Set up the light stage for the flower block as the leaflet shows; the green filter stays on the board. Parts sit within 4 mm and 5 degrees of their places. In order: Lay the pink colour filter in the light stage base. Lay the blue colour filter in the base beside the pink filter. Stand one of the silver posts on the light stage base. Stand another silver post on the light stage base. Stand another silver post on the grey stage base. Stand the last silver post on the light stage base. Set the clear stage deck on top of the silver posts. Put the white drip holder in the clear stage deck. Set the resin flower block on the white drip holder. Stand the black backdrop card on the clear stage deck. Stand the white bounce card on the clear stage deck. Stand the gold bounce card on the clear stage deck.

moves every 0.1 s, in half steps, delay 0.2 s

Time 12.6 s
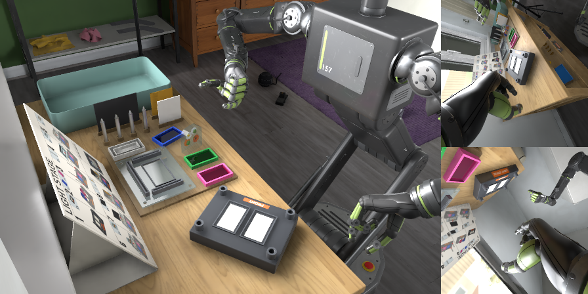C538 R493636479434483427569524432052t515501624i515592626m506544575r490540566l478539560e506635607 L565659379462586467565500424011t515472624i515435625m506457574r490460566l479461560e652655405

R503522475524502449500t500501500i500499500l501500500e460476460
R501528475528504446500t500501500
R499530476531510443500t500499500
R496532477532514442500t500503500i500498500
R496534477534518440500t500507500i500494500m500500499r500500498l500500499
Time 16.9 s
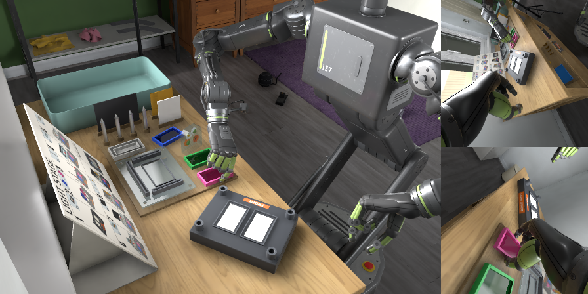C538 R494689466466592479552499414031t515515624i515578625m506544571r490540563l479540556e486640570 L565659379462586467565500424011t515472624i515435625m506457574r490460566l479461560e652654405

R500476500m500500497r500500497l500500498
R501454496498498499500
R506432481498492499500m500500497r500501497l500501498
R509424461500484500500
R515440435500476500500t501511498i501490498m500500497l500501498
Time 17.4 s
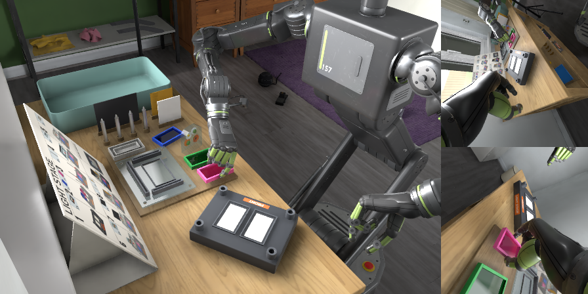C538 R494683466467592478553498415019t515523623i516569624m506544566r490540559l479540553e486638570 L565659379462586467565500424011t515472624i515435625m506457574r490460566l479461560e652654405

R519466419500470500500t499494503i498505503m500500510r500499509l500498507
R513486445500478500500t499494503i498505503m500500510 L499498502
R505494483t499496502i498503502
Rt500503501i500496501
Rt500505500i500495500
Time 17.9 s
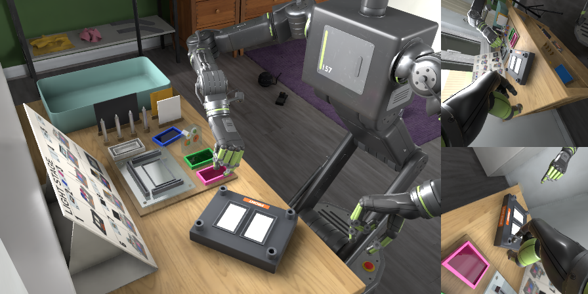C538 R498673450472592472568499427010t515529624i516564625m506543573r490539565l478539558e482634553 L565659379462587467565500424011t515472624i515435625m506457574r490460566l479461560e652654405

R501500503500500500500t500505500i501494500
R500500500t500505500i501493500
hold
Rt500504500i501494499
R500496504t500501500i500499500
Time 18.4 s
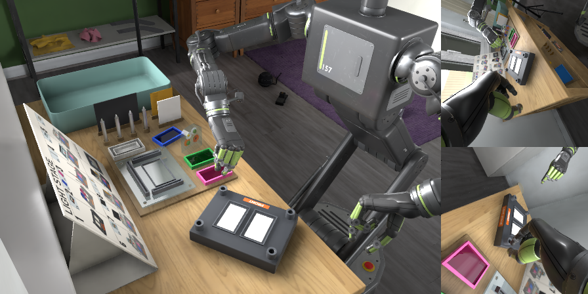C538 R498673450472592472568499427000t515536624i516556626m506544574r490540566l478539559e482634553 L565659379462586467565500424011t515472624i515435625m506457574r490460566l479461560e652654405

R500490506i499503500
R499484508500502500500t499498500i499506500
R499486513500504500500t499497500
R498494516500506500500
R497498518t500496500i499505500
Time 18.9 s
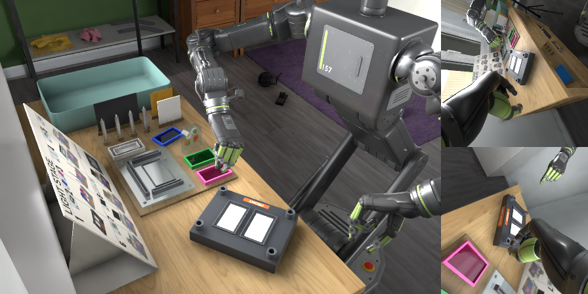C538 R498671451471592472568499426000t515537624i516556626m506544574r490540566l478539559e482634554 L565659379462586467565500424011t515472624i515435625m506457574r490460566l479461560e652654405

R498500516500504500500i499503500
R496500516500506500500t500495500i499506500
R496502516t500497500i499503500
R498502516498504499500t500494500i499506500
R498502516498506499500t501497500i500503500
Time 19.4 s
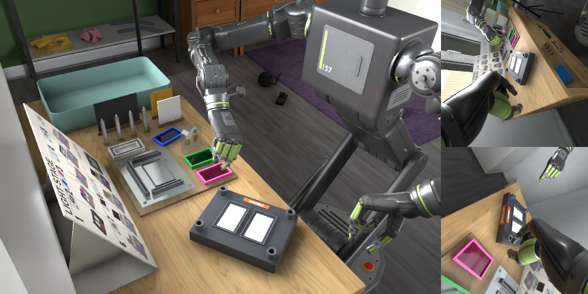C538 R496671455470592474564499423007t515531624i515562625m506544574r490540566l478539559e482633558 L565659379462586467565500424011t515472624i515435625m506457574r490460566l479461560e652654405

R497502518500506500500t500494500i500506500
R497502518500504500500t500498500i500503500
R496504516500504500500t500494500i500507500
R496504516500504500500t500497500i500503500
R498504516500504500500t500493500i500506500
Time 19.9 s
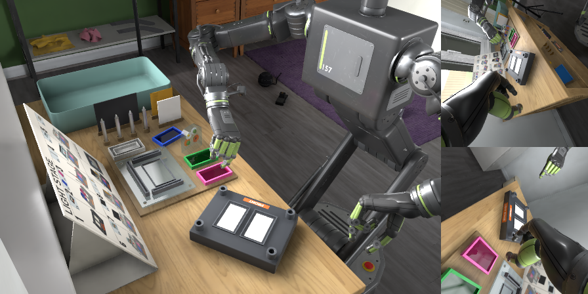C538 R495672459469592475560498420017t515524624i515569626m506544574r490540566l478539559e482634563 L565659379462586467565500424011t515472624i515435625m506457574r490460566l479461560e652654405

R498504516500506500500t500497500i500502500
R498504516500506500500t500494500i499506500
R498504516500504500500t500498500i499503500
R498504516500504500500t500493500i500507500
R495506517498504499500t500497500i500502500
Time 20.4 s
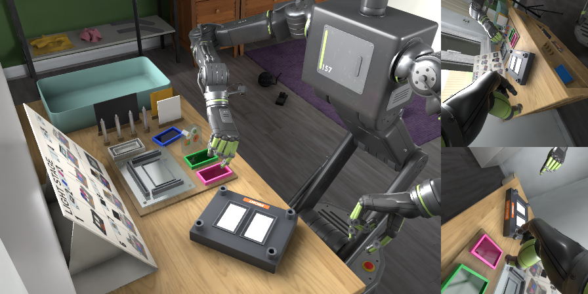C538 R495674463468592476557499418027t515518624i515576626m506544574r490540566l478539559e483634566 L565659379462586467565500424011t515472624i515435625m506457574r490460566l479461560e652654405

R496506516498504499500t500493500i500506500
R498508516500506500500t500497500i500502500
R498512516t500494500i500506500
R498516516500504500500
R498524510i500504500
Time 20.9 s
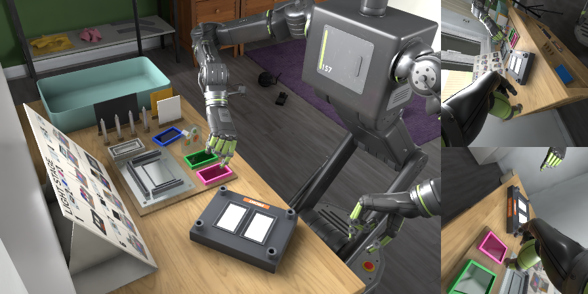C538 R494676467468592477553498415037t514511624i515582626m506544574r490540566l478539559e484634570 L565659379462586467565500424011t515472624i515435625m506457574r490460566l479461560e652654405

R500530504
R501524503
hold
hold
hold
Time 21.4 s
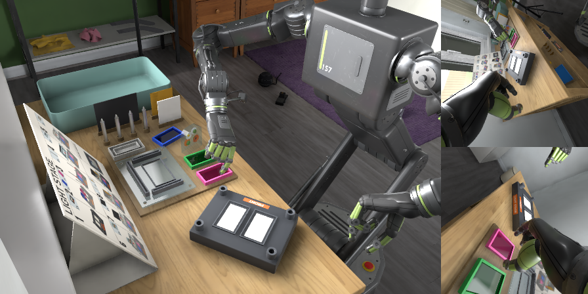C538 R493682468467592478552498415043t515507624i515587626m506544574r490540566l478539559e486637572 L565659379462586467565500424011t515472624i515435625m506457574r490460566l479461560e652654405

R500512500t500502500i500499500
R501528498499500502500t501507500i501494500m500500499r500501499l501500499
R502534501t500505500i500496500m500499500r500501500l501500500
R501528503t500504500i500496500
R501516503t500503500i500496500m500500501l500500501
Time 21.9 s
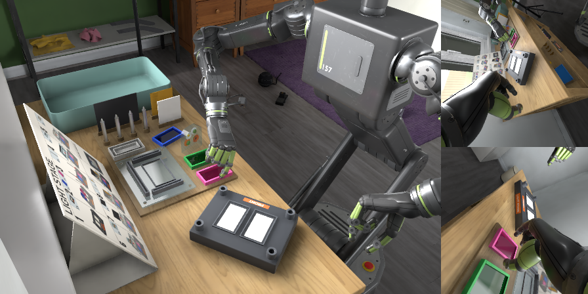C538 R493686468467592478552498415038t515511624i515583626m506544574r490540566l479539559e486638572 L565659379462586467565500424011t515472624i515435625m506457574r490460566l479461560e652654405

Rt500503500i500496500
Rt500499500i500495500
Rt500505499i500495499m500500499r500500499
Rt501512499i501489499m500500497r500500497l500500498
Rt502519497i502485497l501500497
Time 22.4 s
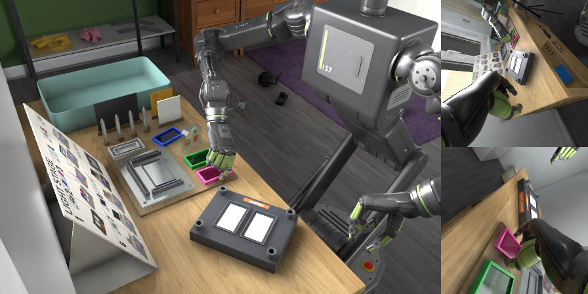C538 R493689468467592478552498415034t515512624i515579626m506544575r490541566l479539560e487640572 L565659379462586467565500424011t515472624i515435625m506457574r490460566l479461560e652654405

Rt501517498m500500497r500500497
Rt501519497i502482497m500500497r499500497l501501497
R501496503m500500497
R500476500m500500497r500500497l500500498
R501454496m500500497l500500498
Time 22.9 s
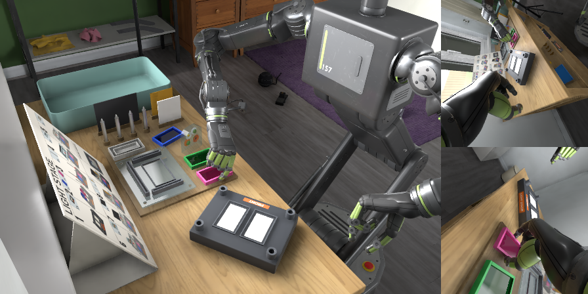C538 R493689468467592478552498415031t515515624i516578625m506544570r490541562l479539556e487640572 L565659379462586467565500424011t515472624i515435625m506457574r490460566l479461560e652654405

R506432481500494500500m500500497r500501497l500500498
R509424461500484500500
R515442435500476500500m500500497r500501498l500501498
R521466414500470500500e484488405
R525482404500464500500m500501498r500501498
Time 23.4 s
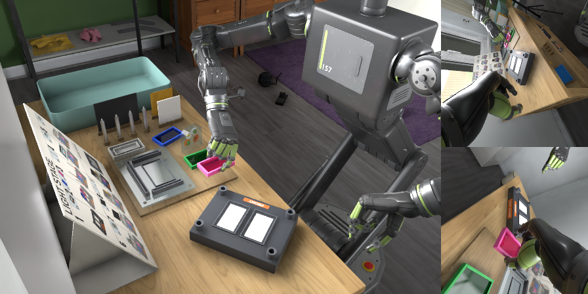C538 R495675461468591475559498419031t515515624i516578625m506544566r490541558l479540553e484636567 L565659379462586467565500424011t515472624i515435625m506457574r490460566l479461560e652654405

R525492404500464500500
R525494404499464502500m500501499r499501499l500501499
R524496406497464501500
R521504414498468499500
R518514428498472499500
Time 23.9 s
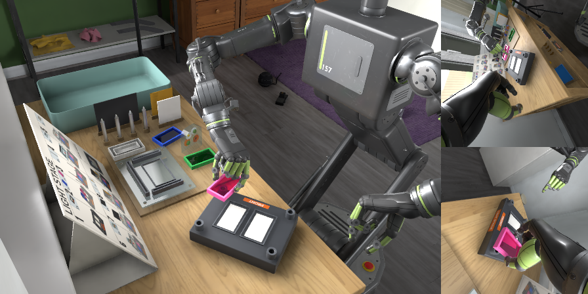C538 R501672435478591466582499442032t515515624i516578625m506545563r490542556l478541551e483634539 L565659379462586467565500424011t515472624i515435625m506457574r490460566l479461560e652654405

R511524457499484502500
R503530488
R499520504497500501500
hold
R501498503
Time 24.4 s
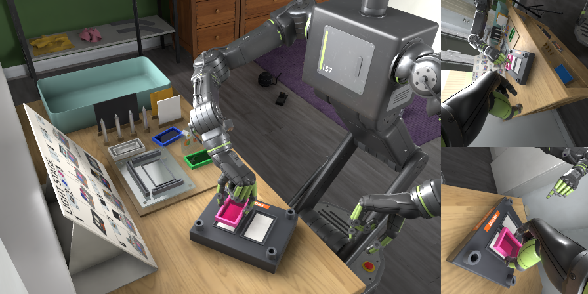C538 R505678421483591463590499456032t515515624i516578625m506545563r490543556l478542551e489637521 L565659379462586467565500424011t515472624i515435625m506457574r490460566l479461560e652654405

hold
hold
R500502500
R498506499502502501500
R497508501
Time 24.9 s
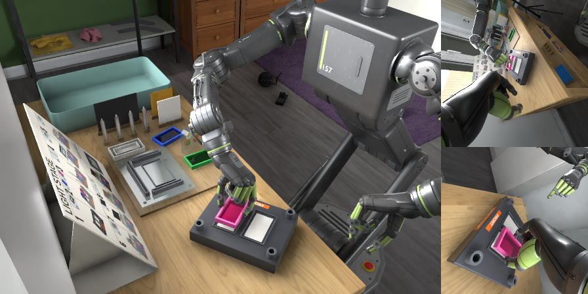C538 R505678421483591462590498456032t515515624i516578625m506545563r490543556l478542551e489638522 L565659379462586467565500424011t515472624i515435625m506457574r490460566l479461560e652654405

R499508502
R501508503
R501508503
R501508503
R501508503
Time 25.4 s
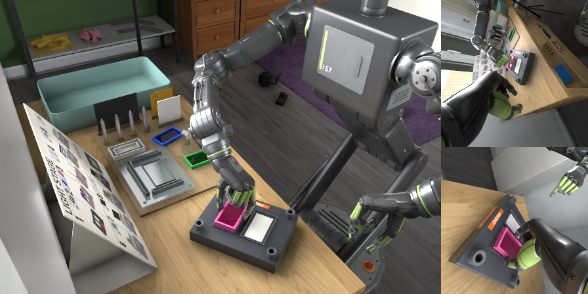C538 R504681421483591463590499455032t515515624i516578625m506545563r490543556l478542551e490638521 L565659379462586467565500424011t515472624i515435625m506457574r490460566l479461560e652654405

hold
Rt502518497
hold
hold
R501500503t501509499i500491499
R501498503t499500500i499500500
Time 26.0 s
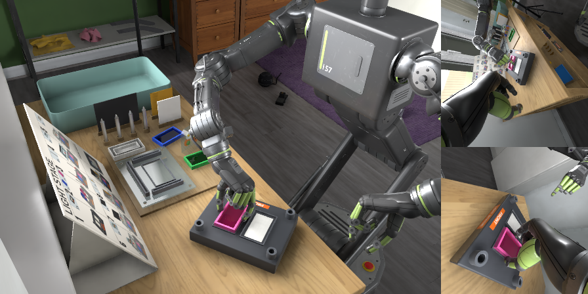C538 R504682421483591463590499455033t515514624i515578625m506545563r490543556l478542551e490639521 L565659379462586467565500424011t515472624i515435625m506457574r490460566l479461560e652654405

Rt500498500i500502500
R499492502t500496500i501504500
R499474502t501495500i501506500m500499503r500499502l500499501
R500452506498502499500t500499500i500502500m500499505r500498503e487472501
R493430517498508499500t500497500i499504500m500498507r500498506l501498505
R486418529500516500500t500497500i500504500m500499507r500499504l501499504
R479434543500526500500i500503500m500500506
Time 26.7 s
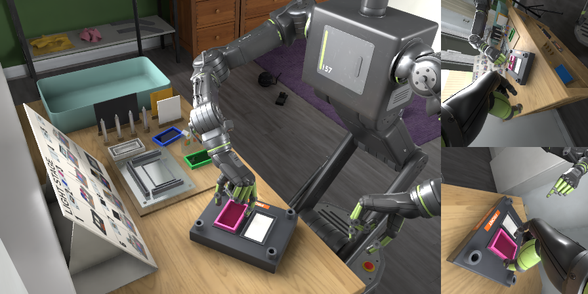C538 R504676421482591463589499454039t515510624i515584625m506544566r490541558l478541552e489636522 L565659379462586467565500424011t515472624i515435625m506457574r490460566l479461560e652654405

R472460555501532498500t500497500i500503500r500500502l500500502
R468480560501536498500
R469490561500536500500t500497500i500503500m500500501r500500502l500500502
R471498562500536500500r500500502
R469500561500536500500t500497500i500503500r500500502l501500502
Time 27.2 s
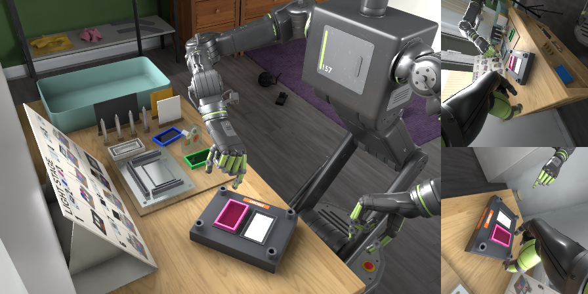C538 R497663434474592469574498432046t515505624i515589625m506543573r490540563l478539557e482630535 L565659379462586467565500424011t515472624i515435625m506457574r490460566l479461560e652654405

R470500559500534500500r500500502
R470498559500534500500t500497500i500503500e496492559
R470498559500536500500l500500501e499490558
R468498560500536500500t500497500i500502500
R468498560501536498500
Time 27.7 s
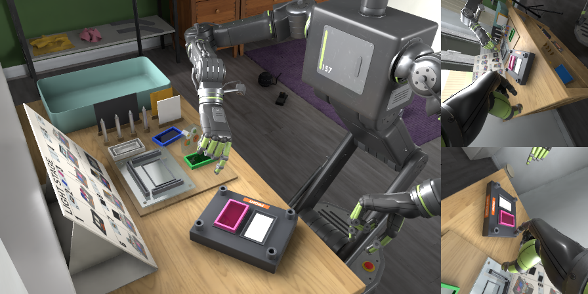C538 R488664451465592480548498412052t515502624i515593625m506543574r490540566l479539559e480629553 L565659379462586467565500424011t515472624i515435625m506457574r490460566l479461560e652655405

R469500561501536498500t500497500i500502500
R470500559500534500500i500502500
R468498560500534500500t500497500i500503500
R468498560500536500500
R469500561502536501500t500497500i500502500
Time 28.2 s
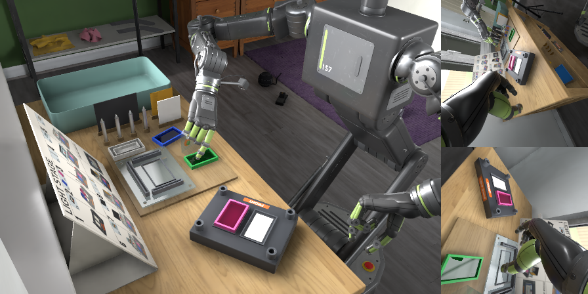C538 R480664467461592492517498401057t515498624i515596625m506543574r490540566l478539560e482628567 L565659379462586467565500424011t515472624i515435625m506457574r490460566l479461560e652654405

R470500559502536501500
R468498558500536500500t500498500i500503500
R468498560500536500500i500502500
R469498561500534500500t500498500i500502500
R469498561500534500500
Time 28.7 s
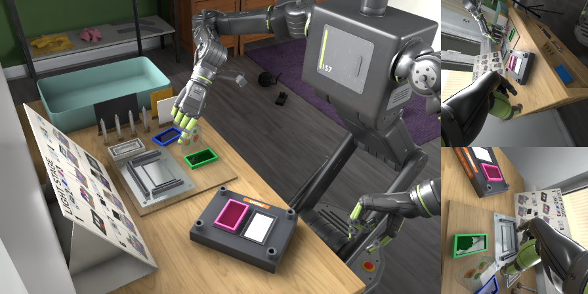C538 R470664485461592507479498402064t515494624i515601625m506543574r490540566l478539560e485627581 L565659379462586467565500424011t515472624i515435625m506457574r490460566l479461560e652654405

R468498560500536500500t500498500i500502500
R468500558500536500500
R468504560502536501500t500498499i500503499e510486528
R468514560502536501500i500503499
R469528557500534500500t500498500i500503499
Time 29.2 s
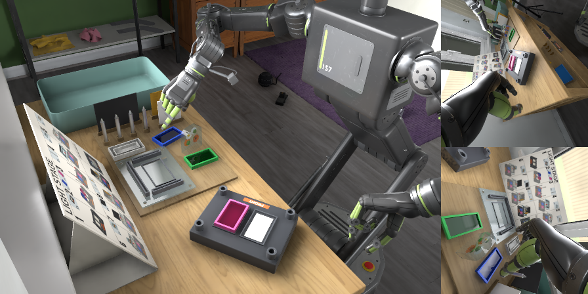C538 R462664499466592517452498413066t515491624i515601625m506543574r490540566l478539560e488625588 L565659379462586467565500424011t515472624i515435625m506457574r490460566l479461560e652654405

R475554546500526500500
R482572534500518500500
R492566516500510500500
R498548506
R502524501502500501500
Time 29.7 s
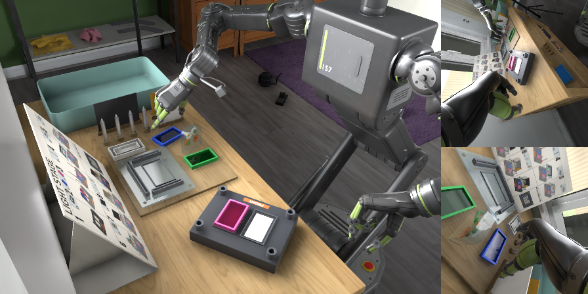C538 R455677512471592526432499427070t515489623i515603624m506543574r490540566l478539560e492626593 L565659379462586467565500424011t515472624i515435625m506457574r490460566l479461560e652654405

hold
hold
hold
hold
R500508496t500502500i500499500
R499518491499498502500
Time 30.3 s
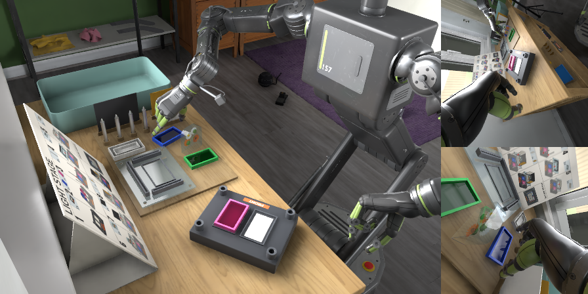C538 R455682512471592526431499427070t515489623i515603624m506543574r490540566l478539560e492628593 L565659379462586467565500424011t515472624i515435625m506457574r490460566l479461560e652654405

R501524492t500501501
R501524496t500508501i500498500
R502522501t500509501
R501520503i500500499
R501512503t500501500i500505499
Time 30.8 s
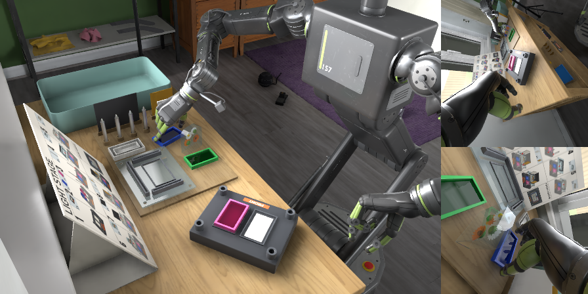C538 R455688510471592526432499427060t515495624i515596627m506543574r490540566l478539560e492631591 L565659379462586467565500424011t515472624i515435625m506457574r490460566l479461560e652654405

R501508503t502508502i501500500m500500499r500500499l500500499
Rt503509502i501498501m500500497r500500497l501500498
Ri500493501l501500497
Rt502509501i500491502m500500497r500500497
Rt502510501i500490502m500500497r500500497l500500498
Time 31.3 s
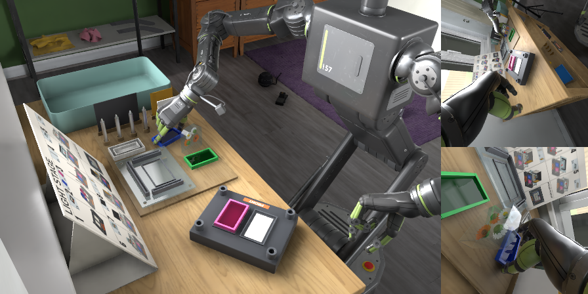C538 R455689510470592526432498427059t514497625i515598626m506543572r490540564l479539558e492632591 L565659379462586467565500424011t515472624i515435625m506457574r490460566l479461560e652654405

Rt502512501m500500497l500500498
Rt502514501i501490502m500500497r500501497l500501498
R501500503t502515501i501488502m500500497l500501498
R501480503t502516501i501487502r500501498l500501498
R502456501t502518501i501486502m500501498r500501498l500501498
R504426495t500521502i500487502m500501498r500501498l500501498
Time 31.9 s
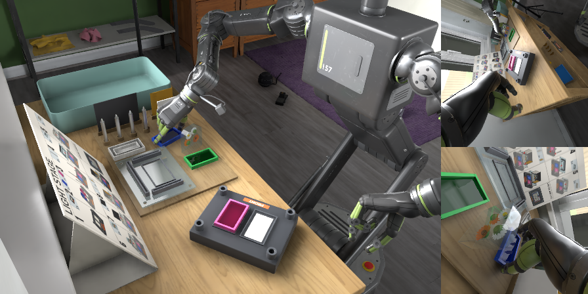C538 R455689510470592526432498427058t515496624i515596626m506543566r490541560l478540554e492632591 L565659379462586467565500424011t515472624i515435625m506457574r490460566l479461560e652654405

R510408487e487472490
R523406470500498500500m500501498r500501498e480478475
R532414452500496500500e473486455
R542434437501494498500
R551454426501494498500
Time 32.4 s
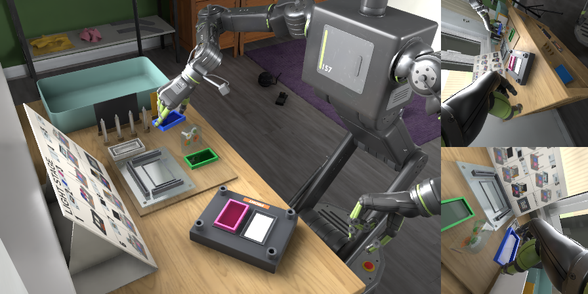C538 R459669505470592525433498426059t515496624i515595627m506545564r490542557l478542552e489626589 L565659379462586467565500424011t515472624i515435625m506457574r490460566l479461560e652654405

R558476418500494500500
R559492416499492502500
R557504415500492500500
R557508415500492500500e490512399
R560510414500492500500
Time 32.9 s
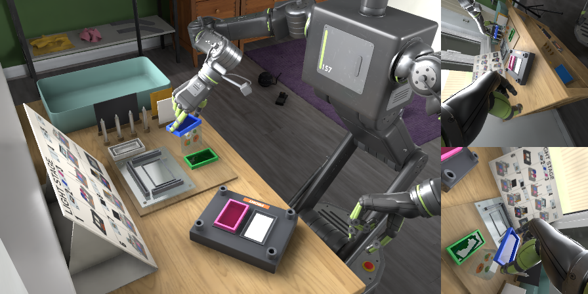C538 R473661484468592523438499422059t515496624i515595627m506545563r490543556l478542552e482629567 L565659379462586467565500424011t515472624i515435625m506457574r490460566l479461560e652654405

R561510417500492500500
R560510418498492499500
R558510418497492501500
R558512418497492501500
R558510418498492499500e528502412
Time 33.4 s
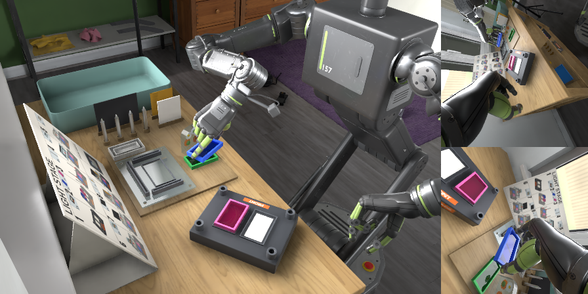C538 R488664461467592521444499417059t515496624i515595627m506545563r490543556l478542552e482633540 L565659379462586467565500424011t515472624i515435625m506457574r490460566l479461560e652655405

R559510416498492499500
R557510417498492499500
R558512418500492500500
R558510418499490502500
R558508418497490501500e551490426
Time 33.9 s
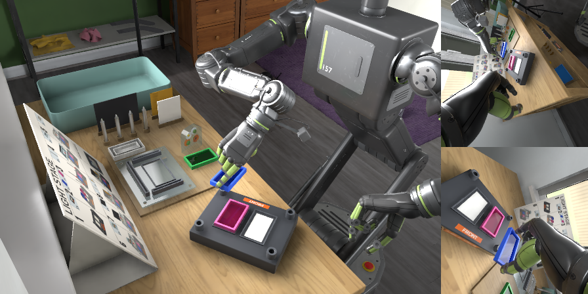C538 R504668437466592519449499414059t515496624i515595627m506545563r490543556l478542552e491635516 L565659379462586467565500424011t515472624i515435625m506457574r490460566l479461560e652654405

R558510420498492499500e548468429
R553516426498494499500t499520501i501486502l500500499e545458436
R541524439497494501500e544474449
R525532465e530498473
R508534490
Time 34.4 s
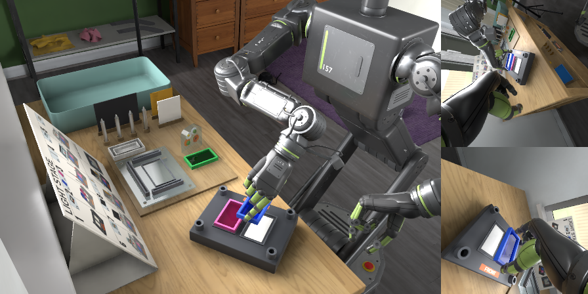C538 R519672415465592516456499410059t515496624i515595627m506545563r490543556l478542551e504630496 L565659379462586467565500424011t515472624i515435625m506457574r490460566l479461560e652654405

R499522504
hold
hold
Rt501521502i500488502
hold
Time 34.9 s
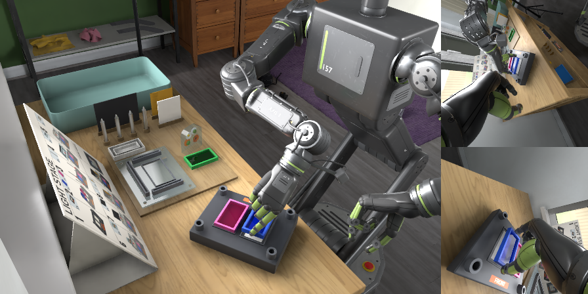C538 R521678412464592515457498410059t514496624i515594627m506545563r490543556l478542551e508631493 L565659379462586467565500424011t515472624i515435625m506457574r490460566l479461560e652654405

R500504500497500501500
R500508500
R500508500t502519501i500485502
R501508503
R501508503
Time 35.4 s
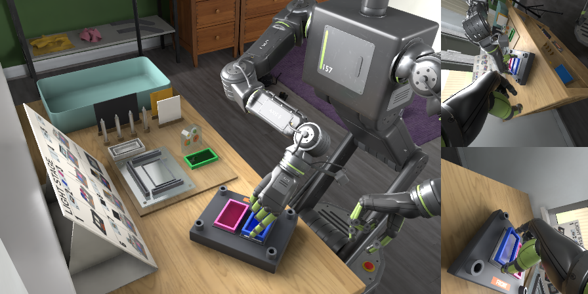C538 R521679412464592514457497410059t514497625i515596627m506545563r490543556l478542551e509631493 L565659379462586467565500424011t515472624i515435625m506457574r490460566l479461560e652654405

R501508503499500502500
R499508502t500517501i500482503
R501506503
R500506504
R499506504
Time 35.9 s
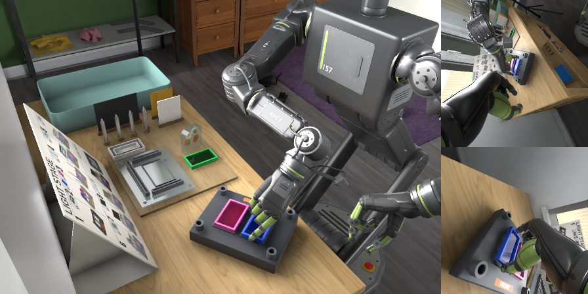C538 R521681412463592514457496410058t514498625i514598626m506545563r490543556l478542551e509633493 L565659379462586467565500424011t515472624i515435625m506457574r490460566l479461560e652654405

Rt502517501i502483503
L499498502
R499504504
R499494504
R500482504
R500482504
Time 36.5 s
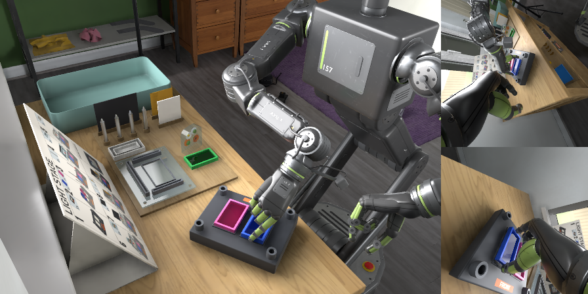C538 R521681411463592514457496410059t514498624i514597626m506545563r490543556l478542551e509633493 L565659379462586467565500424011t515472624i515435625m506457574r490460566l479461560e652654405

hold
hold
hold
R500500504502498501500
R500500506506498500500
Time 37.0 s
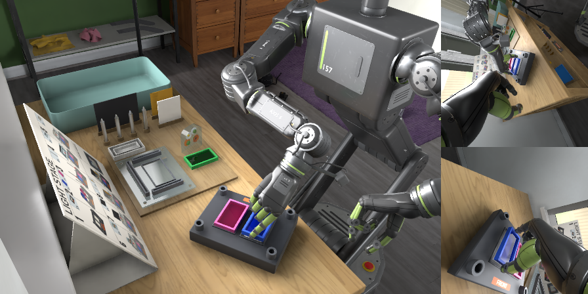C538 R521679412463592514457496410059t515498625i515597626m506545563r490543556l478542551e509632493 L565659379462586467565500424011t515472624i515435625m506457574r490460566l479461560e652654405

R500502504
R501502503
R501506503
R501508503
R501508503
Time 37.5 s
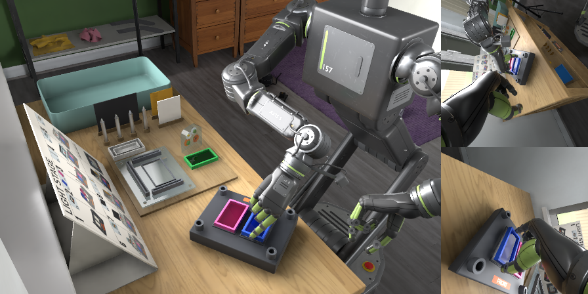C538 R521680412463591517457499410059t515498625i515597626m506545563r490543556l478542551e509632493 L565659379462586467565500424011t515472624i515435625m506457574r490460566l479461560e652654405

R501506503
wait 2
Rt500513501i500487502
R501498503t500504501i500496501
R501496503t500499500i500501500
R500492504t500498500i500504499
R500474504t500498500
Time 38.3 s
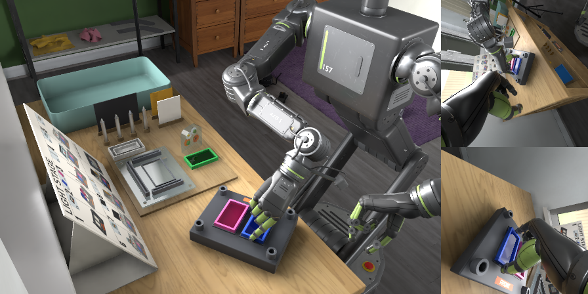C538 R521682412463591516457499410060t515496624i515596626m506545563r490543556l478542551e510633493 L565659379462586467565500424011t515472624i515435625m506457574r490460566l479461560e652654405

R494456509500498500500t500501500i501500500
R476456534499494502500t500499500i500499500m500499504r500500503l501499503e459472527
R454466561499490502500t500501500m500498511r500498510l501498509
R442478576500488500500t500505501i500501500r500498509l501498508
R438484581501488498500t500504500i500503498
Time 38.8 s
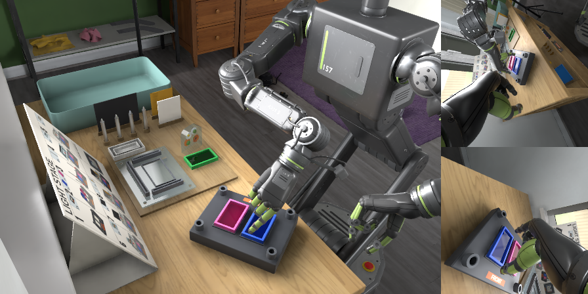C538 R519675415462591515459498409061t515495624i515596627m506545564r490542557l478541551e505629495 L565659379462586467565500424011t515472624i515435625m506457574r490460566l479461560e652654405

R440486582501488498500
R440488582502488501500t500503500i500502499
R440488580502488501500e451482597
R440488580500486500500t500504500i500498498
R440488582500486500500i500497498
